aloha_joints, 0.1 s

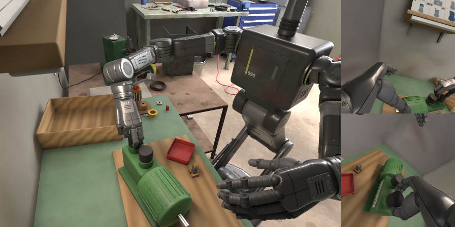R joints 84 24 -75 58 104 -70 -46, 602 -88 181, -1 0 -100, 26 96 -1, 42, tips 13 18 125, 24 75 125, 6 75 125, -10 43 56, -22 42 51. L joints 47 29 8 96 65 -84 33, 566 267 349, 20 -79 -58, -97 -11 -20, 96, tips 15 12 123, 21 -106 124, 4 -106 125, -13 -107 122, -28 -104 102. Torso joints 320. Base. Camera 832 371 670, -51 -62 -60, -80 60 6
[0.824, 0.506, 0.144, 1.667, 1.138, -1.462, 0.574, 1.00, 0.015, 0.012, 0.123, 0.021, -0.106, 0.124, 0.004, -0.106, 0.125, -0.013, -0.107, 0.122, -0.028, -0.104, 0.102, 1.470, 0.415, -1.313, 1.007, 1.809, -1.216, -0.795, 0.44, 0.013, 0.018, 0.125, 0.024, 0.075, 0.125, 0.006, 0.075, 0.125, -0.010, 0.043, 0.056, -0.022, 0.042, 0.051, 0.320, 0.000, 0.000, 0.000]

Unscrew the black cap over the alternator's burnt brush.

[0.827, 0.507, 0.143, 1.667, 1.138, -1.464, 0.575, 1.00, 0.015, 0.012, 0.123, 0.021, -0.106, 0.124, 0.004, -0.106, 0.125, -0.013, -0.107, 0.122, -0.028, -0.104, 0.102, 1.514, 0.519, -1.436, 1.267, 1.589, -1.006, -0.188, 0.50, 0.015, 0.015, 0.124, 0.024, 0.078, 0.125, 0.006, 0.077, 0.125, -0.010, 0.042, 0.059, -0.022, 0.041, 0.053, 0.319, 0.000, 0.000, 0.000]
